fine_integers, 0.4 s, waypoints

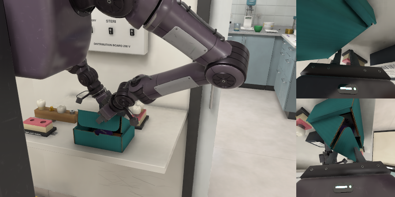R 390 -22 130, 42 62 -67, -91 32 -27, 52. L 520 -2 65, 8 -51 -86, 83 51 -22, 26. Base. Camera -463 -454 582, 89 27 -37, 30 -96 2
39031,-2158,12975,-14471,18116,3080,5235,52001,-192,6476,12695,24420,-6137,2574,0,0,0

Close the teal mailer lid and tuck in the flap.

38775,-2265,10929,-14477,18384,3119,5199,51971,-226,6380,12708,24433,-6140,2597,45,-27,1
